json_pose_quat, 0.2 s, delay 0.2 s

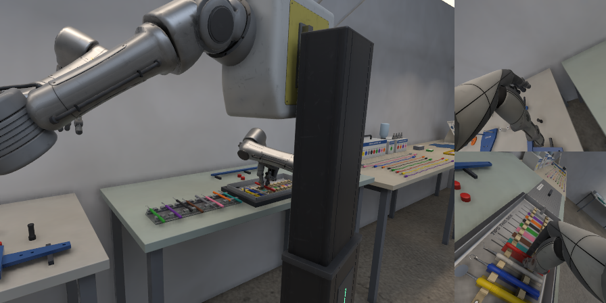R 287 -356 891, 5 9 -99, -24 -97 -10, 0, tips 17 40 134, 17 62 136, 7 47 73, -11 45 64. L 500 337 1174, 0 0 -100, -100 0 0, 104, tips 9 10 133, 25 -112 135, 6 -113 135, -11 -113 131. Base. Camera -341 658 1261, 63 -75 -18, -77 -64 2
{"right": {"position": [0.287, -0.356, 0.891], "rotation": [0.049, -0.991, 0.120, -0.021], "gripper": 0.000, "thumb": [0.017, 0.040, 0.134], "index": [0.017, 0.062, 0.136], "middle": [0.007, 0.047, 0.073], "ring": [-0.011, 0.045, 0.064]}, "left": {"position": [0.500, 0.337, 1.174], "rotation": [0.001, 0.707, -0.707, 0.000], "gripper": 0.104, "thumb": [0.009, 0.010, 0.133], "index": [0.025, -0.112, 0.135], "middle": [0.006, -0.113, 0.135], "ring": [-0.011, -0.113, 0.131]}, "base": [0.000, 0.000, 0.000]}

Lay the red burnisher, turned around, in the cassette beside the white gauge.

{"right": {"position": [0.287, -0.355, 0.888], "rotation": [0.047, -0.991, 0.120, -0.022], "thumb": [0.018, 0.046, 0.133], "index": [0.018, 0.056, 0.134], "ring": [-0.011, 0.044, 0.065]}}
